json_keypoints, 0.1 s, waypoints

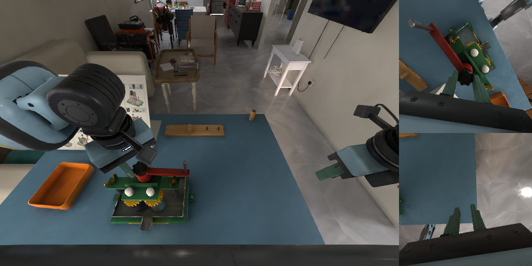R 341 -312 188, 18 4 -98, 16 -99 -1, 24. L 361 153 185, 2 0 -100, -66 75 -1, 34. Base. Head 0 48. Camera 184 0 509, 67 0 -74, 0 -100 0
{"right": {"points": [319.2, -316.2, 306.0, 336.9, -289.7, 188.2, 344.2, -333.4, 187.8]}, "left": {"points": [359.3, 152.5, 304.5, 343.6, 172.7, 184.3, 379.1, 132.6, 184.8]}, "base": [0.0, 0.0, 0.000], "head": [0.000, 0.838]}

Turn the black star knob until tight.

{"right": {"points": [319.1, -315.5, 306.1, 336.3, -288.8, 188.3, 343.9, -332.4, 187.8]}, "left": {"points": [359.7, 152.1, 305.3, 354.8, 159.8, 185.2, 368.6, 144.7, 185.4]}, "base": [0.3, 0.3, 0.000], "head": [0.000, 0.829]}
